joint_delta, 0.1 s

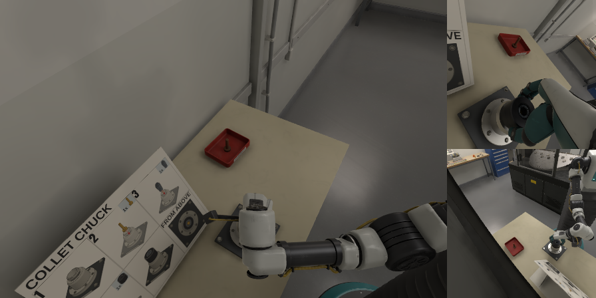R joints 40 -8 58 -43 -105 96, 548 -268 100, 1 0 -100, -16 -99 0, 53, tips 15 13 124, 24 81 125, 6 80 125, -10 43 56, -22 42 51. Torso joints 431. Base. Camera 606 73 815, 1 -65 -76, -100 3 -3

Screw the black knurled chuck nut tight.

R539506434525458599487t501500500i500501500m500501500r500500500l501499501 B500500500
